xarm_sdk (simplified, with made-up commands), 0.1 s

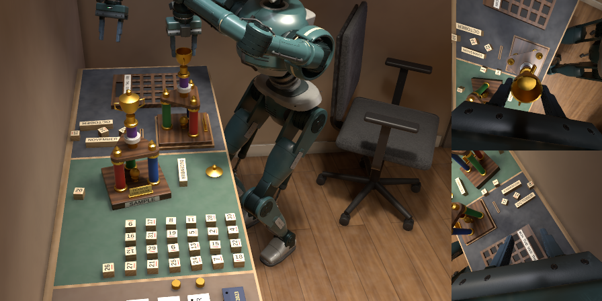R 468 -403 276, 36 30 -88, 64 -77 0, 54. L 377 -62 333, 0 -1 -100, -90 44 0, 57. Base. Camera 1368 1315 1202, -52 -60 -60, -77 63 4
right.set_servo_cartesian([467.5, -403.1, 275.6, -179.9, -28.1, 40.0])
right.set_gripper_position(421)
left.set_servo_cartesian([376.7, -62.4, 332.8, -179.9, -0.6, -116.2])
left.set_gripper_position(443)
base.move(0.0, 0.0, 0.0)

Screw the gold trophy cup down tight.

right.set_servo_cartesian([467.5, -403.2, 275.8, -179.9, -28.1, 40.0])
left.set_servo_cartesian([377.2, -61.6, 332.8, -179.9, -0.6, -116.2])
left.set_gripper_position(425)
base.move(0.1, 0.2, 0.0)
